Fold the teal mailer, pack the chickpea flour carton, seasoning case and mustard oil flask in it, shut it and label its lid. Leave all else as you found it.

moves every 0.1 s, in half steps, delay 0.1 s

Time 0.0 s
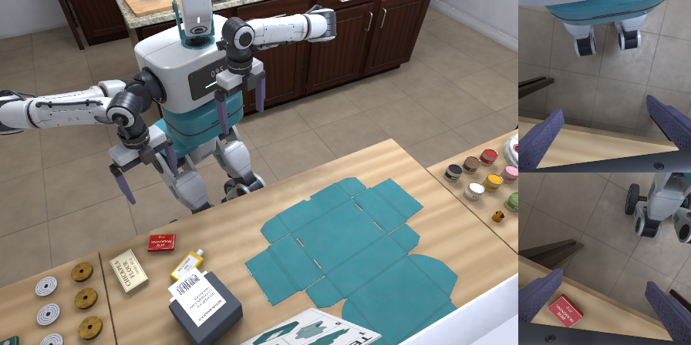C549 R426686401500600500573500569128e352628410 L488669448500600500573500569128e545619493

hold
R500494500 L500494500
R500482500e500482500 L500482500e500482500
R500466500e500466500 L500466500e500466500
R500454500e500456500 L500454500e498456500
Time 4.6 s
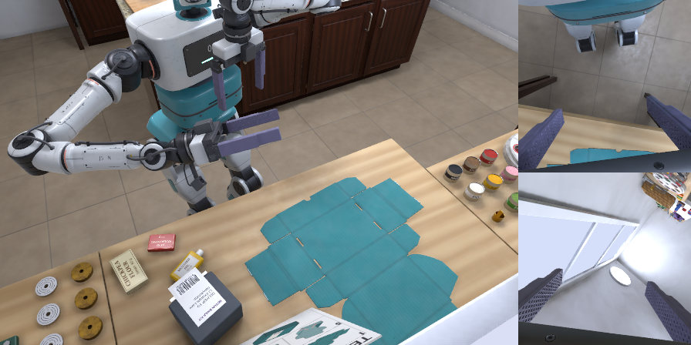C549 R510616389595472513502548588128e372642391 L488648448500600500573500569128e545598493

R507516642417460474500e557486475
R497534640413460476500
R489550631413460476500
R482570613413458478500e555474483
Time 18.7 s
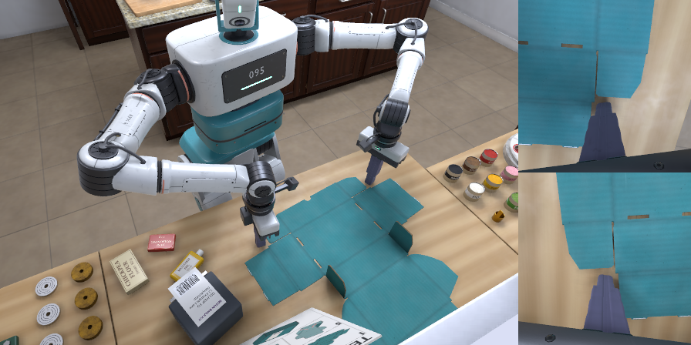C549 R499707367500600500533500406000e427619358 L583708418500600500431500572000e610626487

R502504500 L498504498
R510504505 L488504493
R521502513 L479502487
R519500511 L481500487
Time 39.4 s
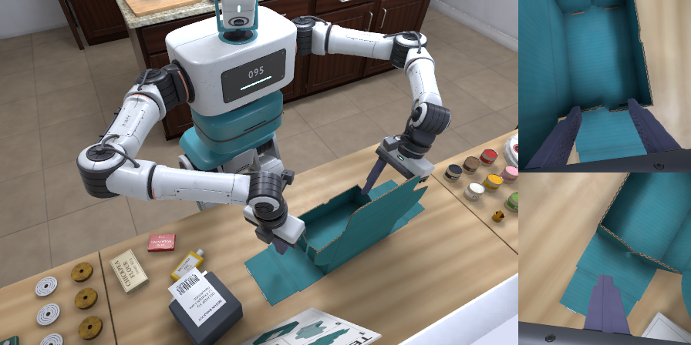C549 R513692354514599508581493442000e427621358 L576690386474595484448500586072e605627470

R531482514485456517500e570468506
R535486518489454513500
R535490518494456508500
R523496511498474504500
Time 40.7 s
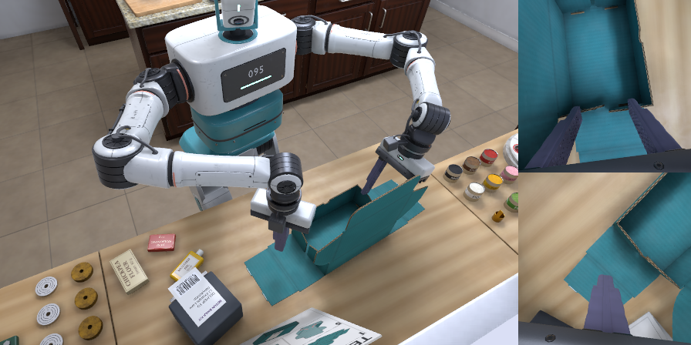C549 R508688352500600500590500456000e434616358 L576690386474595484448500586072e605627471

R436544459502536500500
R442550463502532502500e454516504
R450552468500528502500
R469550478500518500500
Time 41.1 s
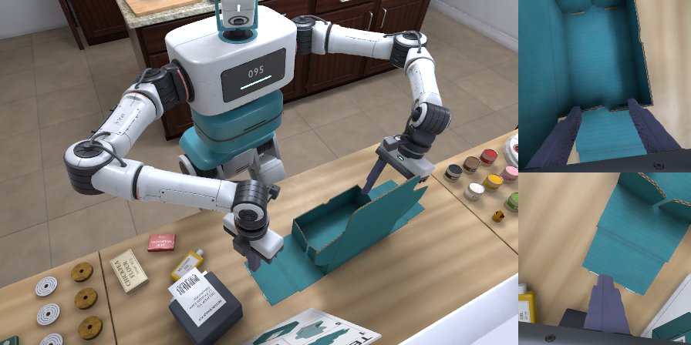C549 R493697344501600500573500432000e421620359 L576690386474595484448500586072e605627471

R488548491
R500540498
R506528500498500502500
hold
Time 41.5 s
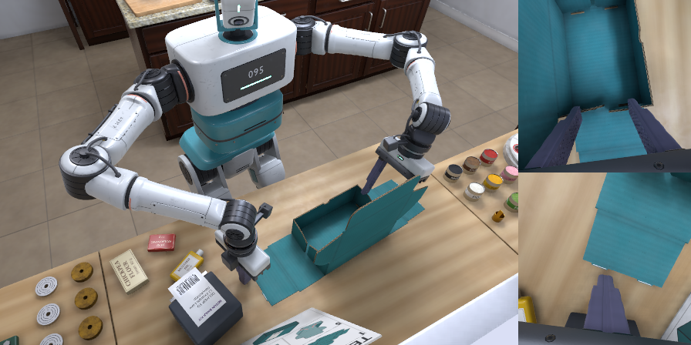C549 R489707341501600500568500426000e418624359 L576690386474595484448500586072e605627471

R506508500500500500500
R514508505
R523508511
R523508511
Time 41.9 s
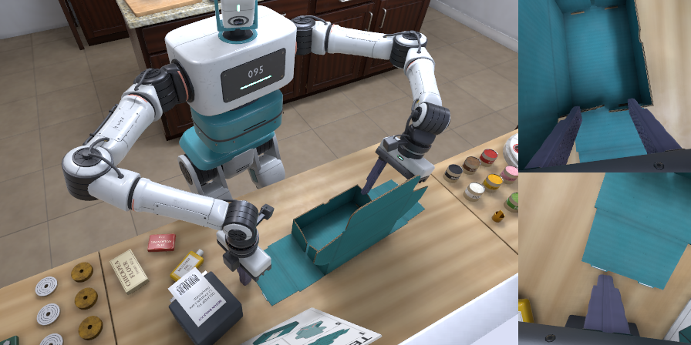C549 R489708341500600499567500426000e419624359 L576690386474595484448500586072e605627470

hold
hold
R506504500
R502502492
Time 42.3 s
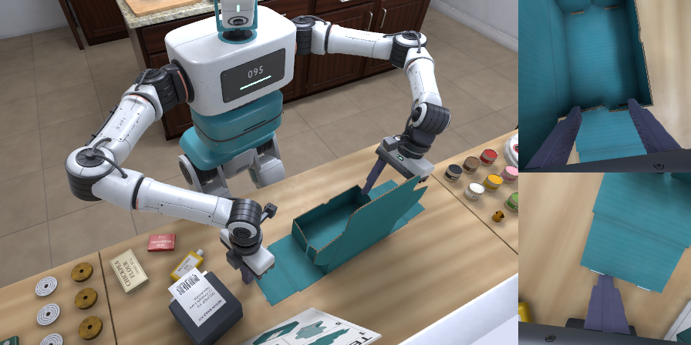C549 R491708342499600499567500426000e420624358 L576690386474595485448500586072e605627470

R505504486
R509504486
R518506493
R520506501
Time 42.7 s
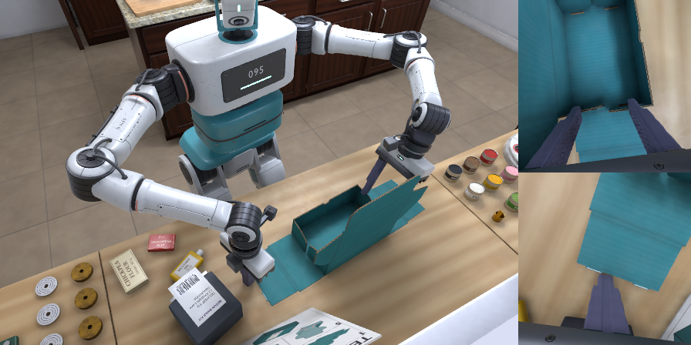C549 R491708340500600500568500426000e420624358 L576690386474595484448500586072e605627470

R518506505
hold
hold
R514502503
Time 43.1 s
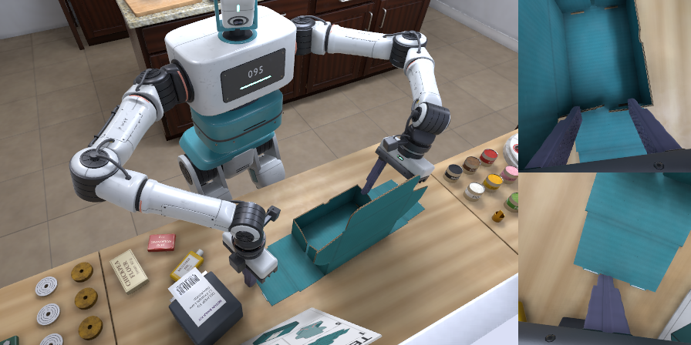C549 R492708340499600499567500426000e422624358 L576690386474595485448500586072e605627470

R514496503
R514490503
R514484505
R514480505
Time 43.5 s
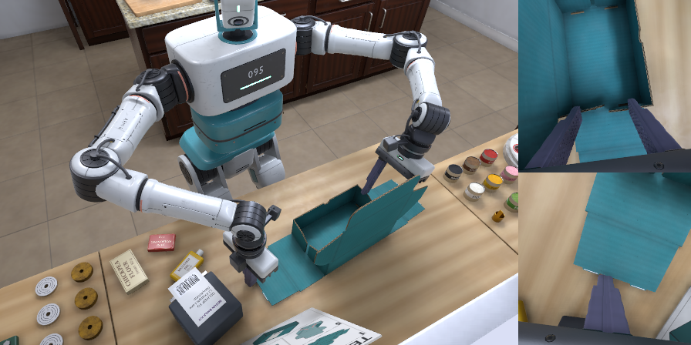C549 R492706340499600499567500426000e422624358 L576690386474595485448500586072e605627471

R516476507
R523466511506500492500
R531458514509504486500e488482505
R537462516515512477500e478492505
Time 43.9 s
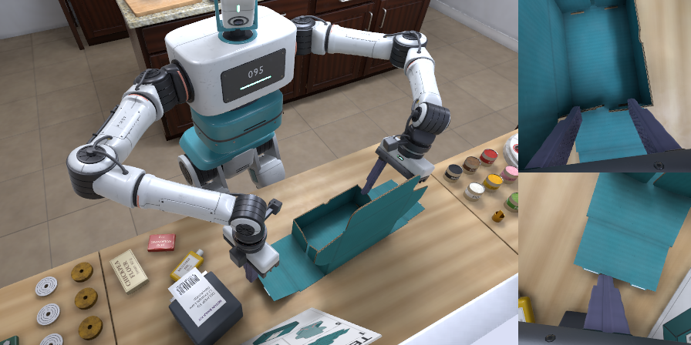C549 R494700341501600501566500425000e422622358 L576690386474595485448500586072e605627470

R541474518520520469500
R545492520526520465500
R545506522528518465500
R539520520524512467500
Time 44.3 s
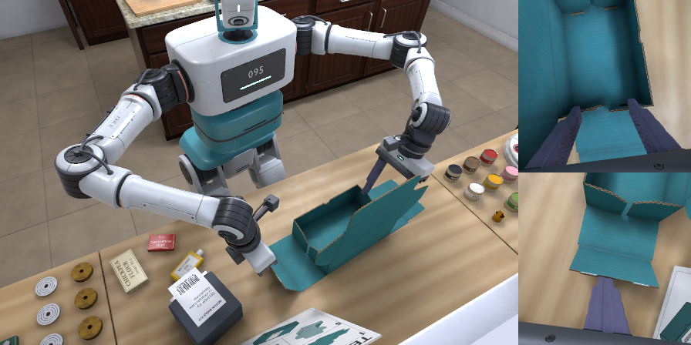C549 R502695345524596514556499417000e416623360 L576690386474595484448500585072e605627471

R531534514519506473500
R520546509509498482500
R512550505499488490500
R517536511490476493500
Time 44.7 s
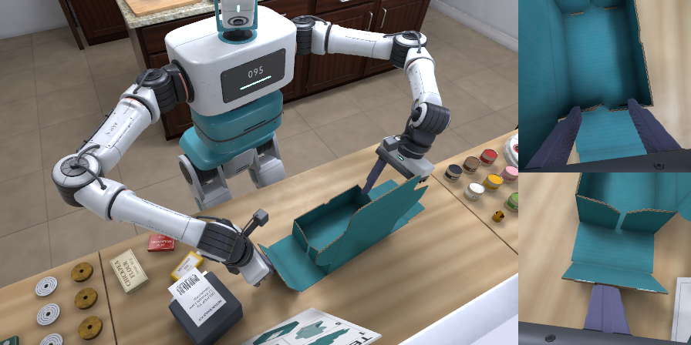C549 R506702347541588523553498415000e411631360 L576690386474595485448500585072e605627470

R517526515486472497500
R510494507488482501500
R506482502492492506500
R510472503493498514500
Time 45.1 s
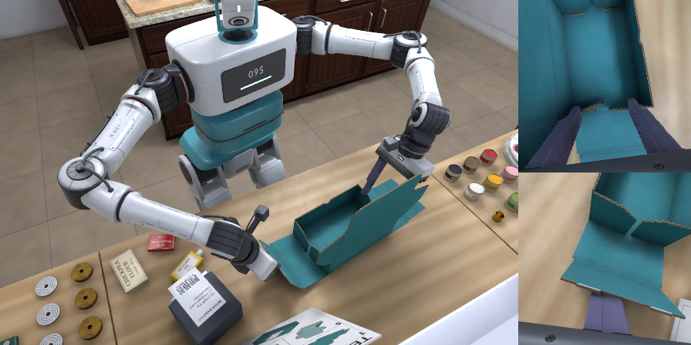C549 R508705349538590522566491425000e413632360 L576690386474595484448500585072e605627471

R514460505489498519500e540458492
R518454509481488523500
R523456513477476523500
R525464519479466521500
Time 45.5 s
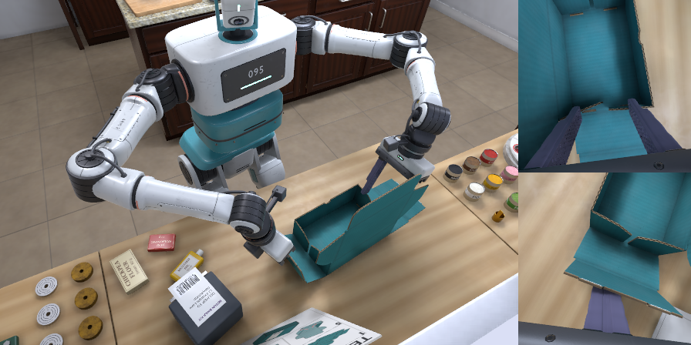C549 R511696351524596514572492431000e421625358 L576690386474595485448499586072e605627470

R527472521481460519500
R527478523483458519500
R529482525485456519500
R531488524491452514500
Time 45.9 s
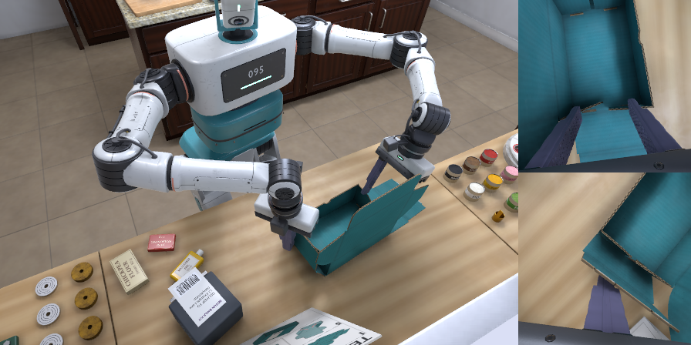C549 R517689355507600503589495455000e436617358 L576690386474595485448500586072e605627470

R533494524495454510500
R521500517498472506500
R508502508
R502504500502498500500
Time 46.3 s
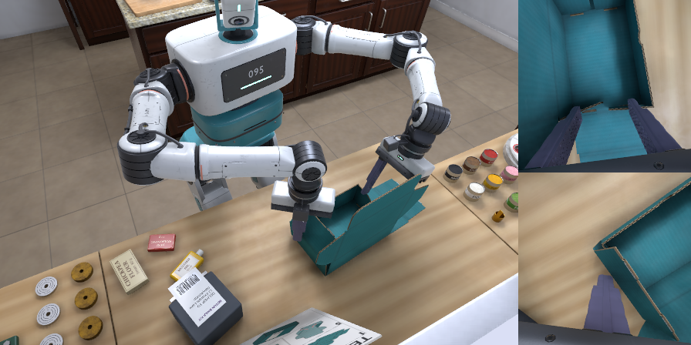C549 R522687359500600499598500479000e447615360 L576690386474595484448500586072e605627470

R502504500
hold
R504502500502496500500
R514490505502482500500
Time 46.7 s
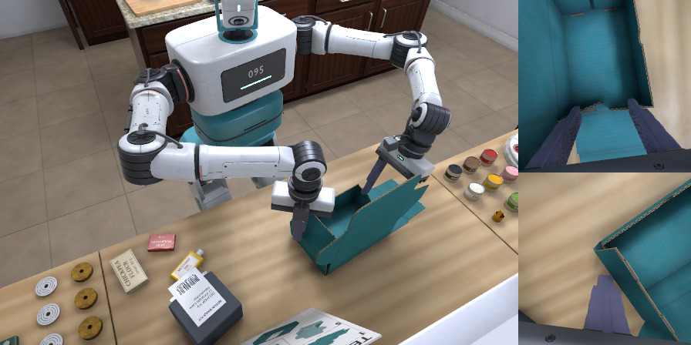C549 R522687360500600499598500480000e447615360 L576690386474595485448500586072e605627470

R529478511500466500500
R541478514500460500500
R547490516500460500500 L500532506
R549508516500460500500e549498514
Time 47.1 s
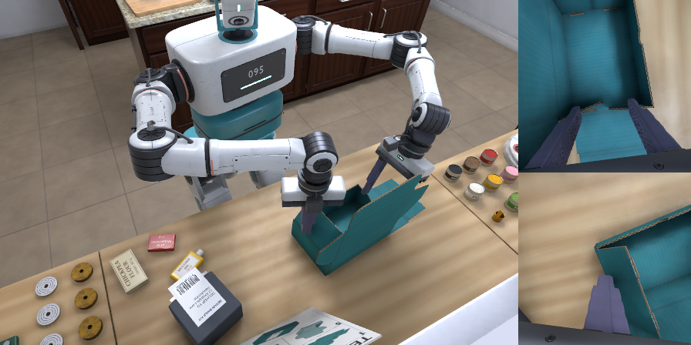C549 R528683362500600500600500505000e452614361 L576690386474595484448500586072e605627470

R549522516500460500500e549506514
R545536512500464500500 L502532506
R536548508500466498500
R520554497500464498500
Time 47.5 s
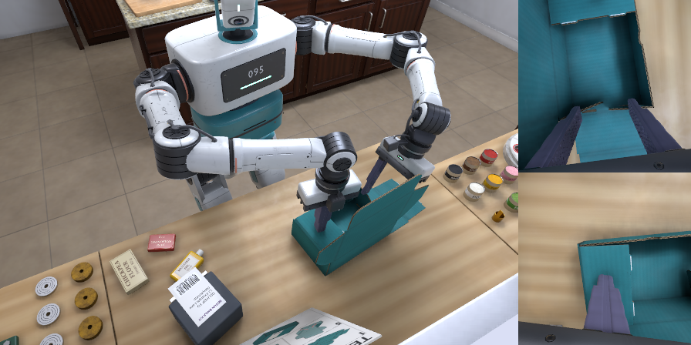C549 R537688366499600500594501533000e462616363 L576690386474595484448500586072e605627471

R505552488504464496500
R495538484509478482500
R489520485516492469500
R489504489522498465500
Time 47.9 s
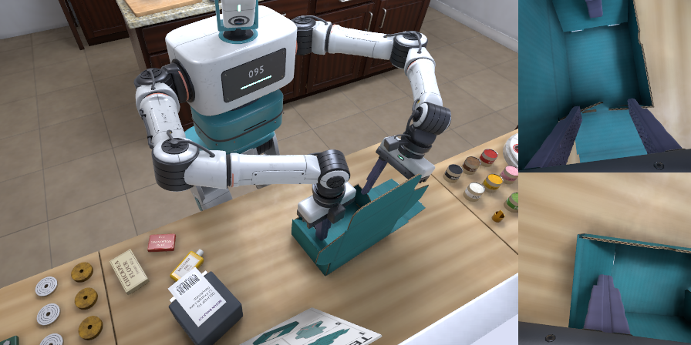C549 R538696365509599505585490552000e460622362 L576690386473595484448500586072e605627471

R491498488522500465500 L504532506
R492494490522502465500
R492494490520502467500
R494504492513502481500
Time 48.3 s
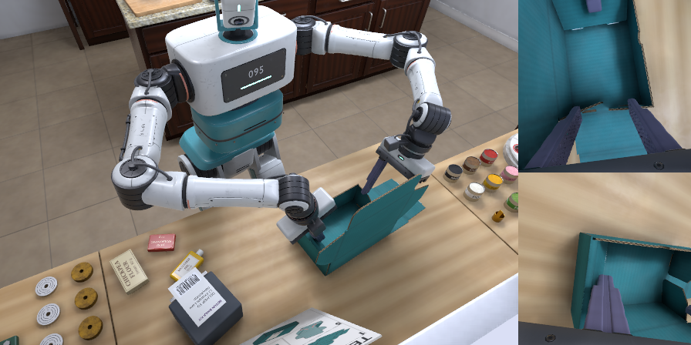C549 R537695364535591521578459548000e440630357 L576690386473595484448500586072e605627471

R496518492
R498526494
R498530494500500502500
R496528494
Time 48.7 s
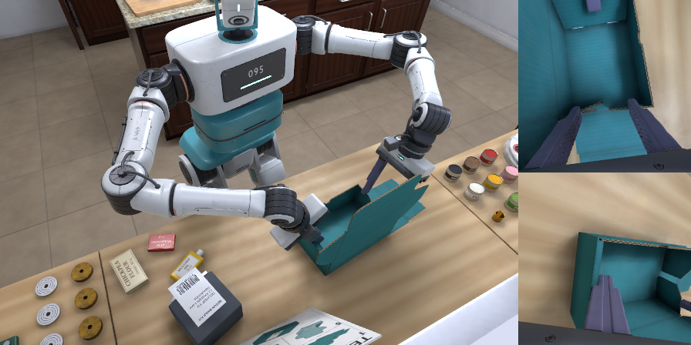C549 R537696363541588524575452546000e434634357 L576690386473595484448500586072e605627471

R494526494
hold
hold
R498520498491500520500
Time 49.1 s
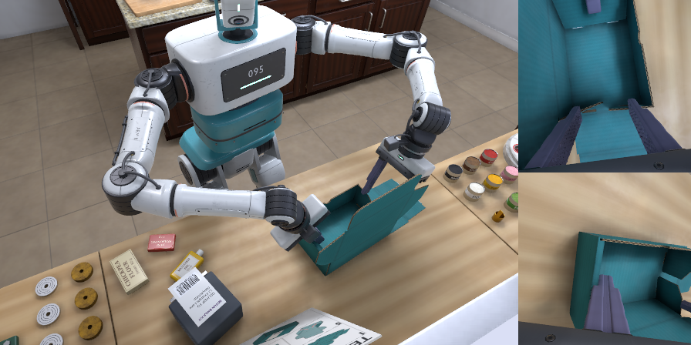C549 R537697363542588524574452546000e435634357 L576690386473595484448500586072e605627471

R502516500480502537500
R510516505476502541500e597452513
R512518505476502541500
R510524501476500541500
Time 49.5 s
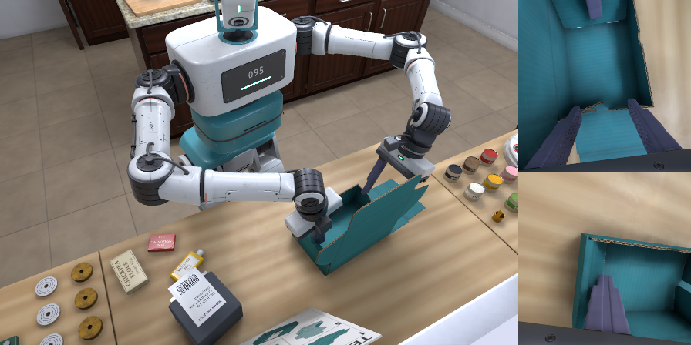C549 R538699364519598511583478551000e448628358 L576690386473595484448500586072e605627471

R508532500476500539500
R502538498480500531500
R498538494483500523500
R498536494491500514500
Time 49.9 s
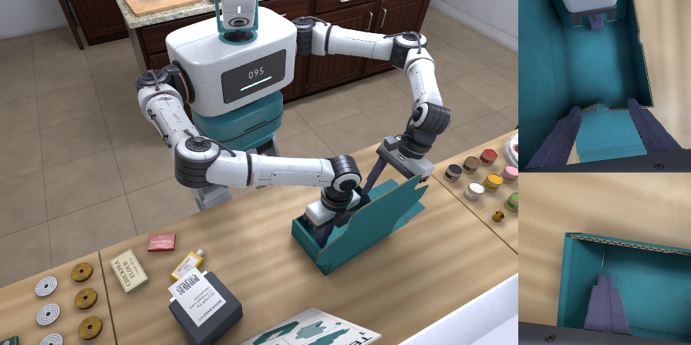C549 R538705365492600495585509552000e469625365 L576690386473595484448500586072e605628471

R500530496
R500528498
hold
hold
R496526496502500500533
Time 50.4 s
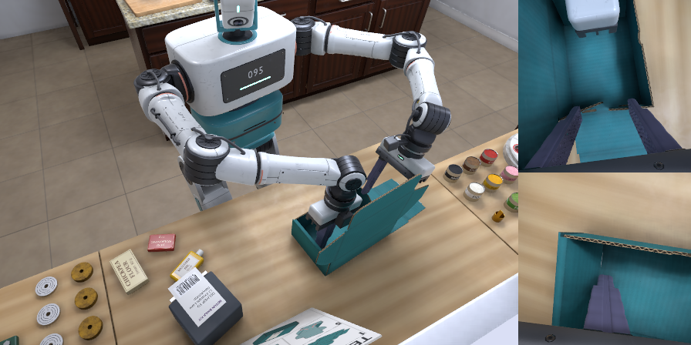C549 R538707365488599492585514551000e473626367 L576690386473595484448500586072e605628470

R494526494500500502500
R490524495 L504532506506500498500
R490524495500500504500
R494526498500500504500
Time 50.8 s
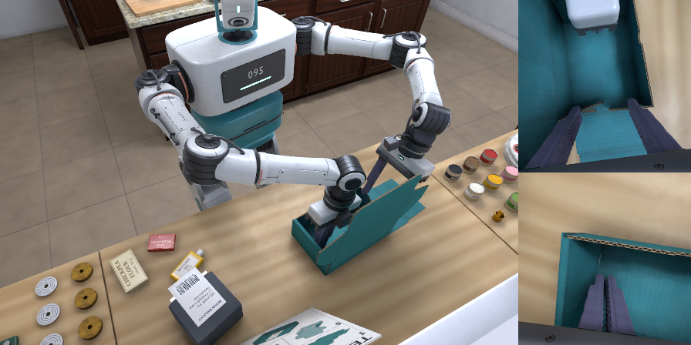C549 R537706364487599491585515551011e472625367 L576690386474595484448500586072e605628470

R500526502
R500526502500500502500
hold
hold
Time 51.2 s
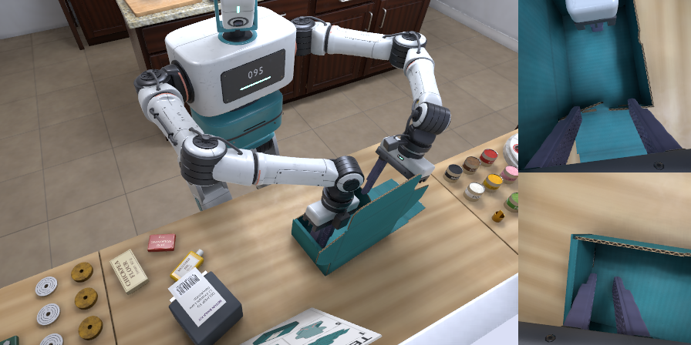C549 R536706363486599491584517551025e472625367 L577690386474595484448500586072e605628470

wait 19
R502522504502500502475
R502516502
R504512502502500500500
R506504502502500498500
R494490494504500498500
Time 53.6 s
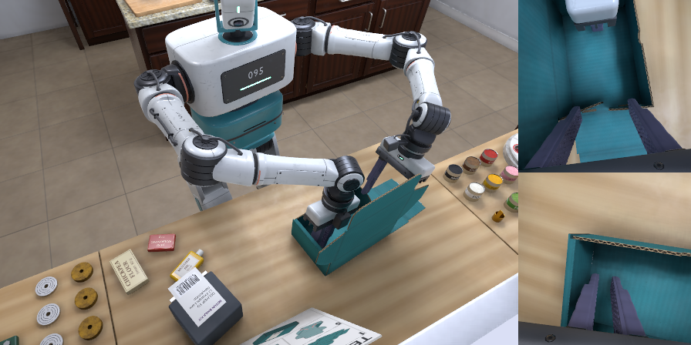C549 R537706364488599491585515551009e472625367 L577690386474595484448500586072e605628471

R498472496507500490500
R502464498509500486500
R500468496509500488500
R490476491508500492500
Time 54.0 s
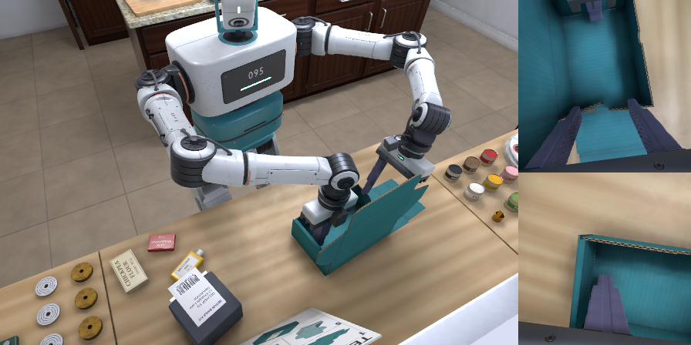C549 R536701363494600495585507551000e466623364 L577690386474595485448500586072e605628471

R483488487504500496500
R488506491502500498500
R496520494
R498528496
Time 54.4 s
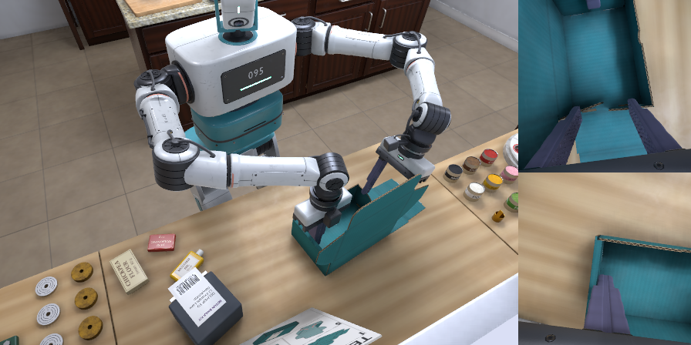C549 R533698362499600499586501552000e460622362 L577690386474595485448500586072e605627471

R498530494
R496534494
R496540494
R494542494
